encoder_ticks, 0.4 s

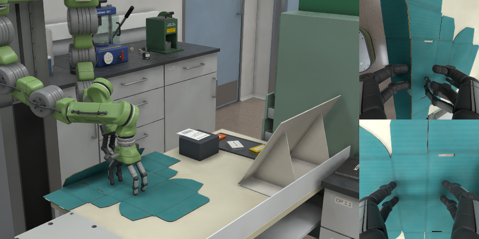R joints -17 20 36 40 141 118 -22, 579 -42 837, 0 0 -100, -100 0 0, 95, tips 18 -55 147, 18 56 146, -18 55 147, -18 -55 146. L joints -29 -24 47 90 132 111 -9, 469 38 882, 42 0 -91, 91 0 42, 43, tips 18 32 131, 18 -28 130, -18 -28 130, -18 31 130. Torso joints 731. Base. Camera 1729 -1087 1607, -62 71 -33, 75 66 0
1851,2273,2457,2501,3648,3387,1792,95,18,-55,147,18,56,146,-18,55,147,-18,-55,146,1714,1772,2585,3073,3553,3308,1942,43,18,32,131,18,-28,130,-18,-28,130,-18,31,130,731,0,0,2048

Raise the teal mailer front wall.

1849,2268,2444,2506,3657,3365,1809,91,18,-55,147,18,52,147,-18,55,147,-18,-55,146,1660,1678,2593,3161,3522,3329,1980,46,18,31,130,18,-31,131,-18,-29,130,-18,31,130,730,0,0,2048
